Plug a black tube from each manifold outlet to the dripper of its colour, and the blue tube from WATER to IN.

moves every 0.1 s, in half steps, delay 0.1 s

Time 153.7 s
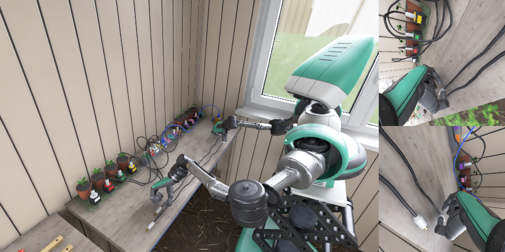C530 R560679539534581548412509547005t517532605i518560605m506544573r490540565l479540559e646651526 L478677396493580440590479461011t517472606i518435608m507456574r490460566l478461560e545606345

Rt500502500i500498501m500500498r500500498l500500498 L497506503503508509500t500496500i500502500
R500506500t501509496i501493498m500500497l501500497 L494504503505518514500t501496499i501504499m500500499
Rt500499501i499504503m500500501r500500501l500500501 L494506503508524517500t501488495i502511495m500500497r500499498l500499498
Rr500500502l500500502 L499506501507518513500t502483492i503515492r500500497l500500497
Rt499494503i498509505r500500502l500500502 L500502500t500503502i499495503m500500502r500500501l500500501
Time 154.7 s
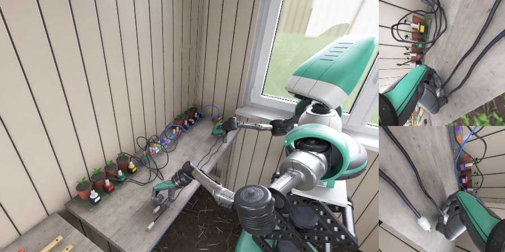C530 R560679538533581549412508546000t517535607i519557607m506544574r490540566l478539559e646651525 L477679396476581446585492449000t519461604i519447605m506457572r490460564l479461558e548606340

Ri500497501 Li505522483m500500497r500500497l501499497
Rt500502500i500496501 Lm500500497r500500497
Rt500503500 Lt503476482i505523483m500500497r500500497l500500498
Rt500504499i500496500 Lt503475481i505523482m500500497r500500497l500500498
Rt500505499i500496500 Li506524481m500500497l500500498
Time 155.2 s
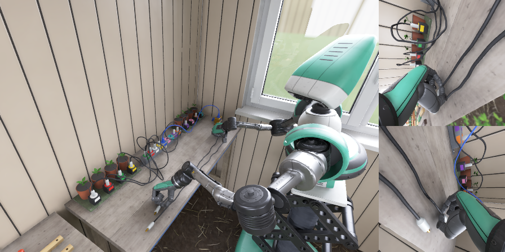C530 R560679538532581549412507547000t517538607i519555608m506544574r490540566l478539559e646651525 L477679397476581446585492449000t519460604i519448606m506457568r490460560l479460554e548606340

Rt500505499 Lt504474479i506524479m500500497r500499498l500499498
Rt501506496i501495497 Lm500499498
Rt503518488i504484490m500500497r500500498l501501498 Li506525479m500499498r500499498l500499499
Rt505526478i506476480r500500497 Lm500499499r499499499l500499499
Rt505528477i506475480m500500497r500500497l501500497 Lm500499499
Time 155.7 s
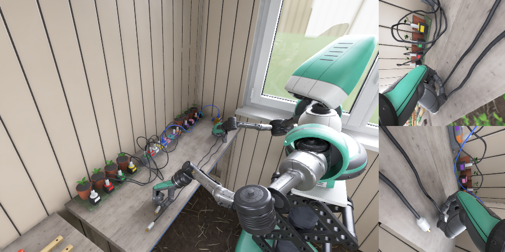C530 R560679538533581549412508547000t518540606i519553607m506544573r490540565l479539559e646651525 L477679397476581446585492449000t519459605i519448607m506456564r490459557l478459552e548606340

Rm500500497r500500497l500500498 Lr500499499
Rm500500497r500500497l500500498 Lt504474478r500498499
Rm500500497r500500497l500501498
Rm500500497r500500497l501501498
Rm500500497l500501498
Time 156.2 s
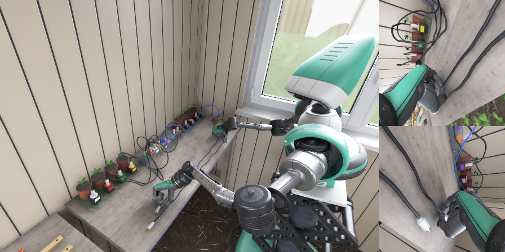C530 R560679538533581549412508547000t518541606i519553606m507544568r490540560l479540555e646651525 L477678397476581446585492449000t519459605i519448607m506455563r490457556l478458551e548606340

Rm500500497r500501498l500501498
Rm500500497r500501498l500500498
Rm500501498l500501498
Rr499501499
R501504501 L500498500
